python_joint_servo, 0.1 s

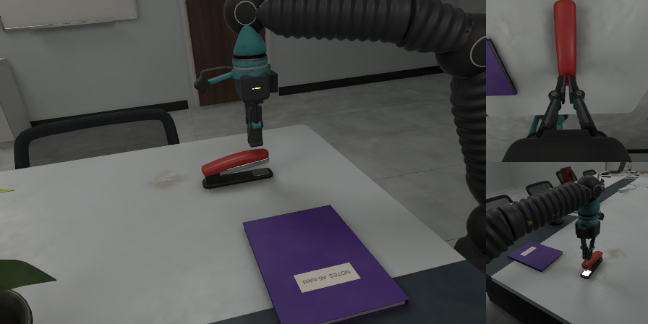R joints 17 15 69 0 96 -17, 560 -150 88, 0 0 -100, 0 -100 0, 5. Torso joints 136. Camera 704 464 352, -16 -88 -45, -97 22 -8
arm.servo_j([0.291, 0.256, 1.203, 0.000, 1.681, -0.292])
arm.gripper.move(0.005)
torso.move(0.136)

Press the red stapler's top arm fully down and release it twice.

arm.servo_j([0.290, 0.257, 1.202, -0.001, 1.682, -0.291])
arm.gripper.move(0.000)
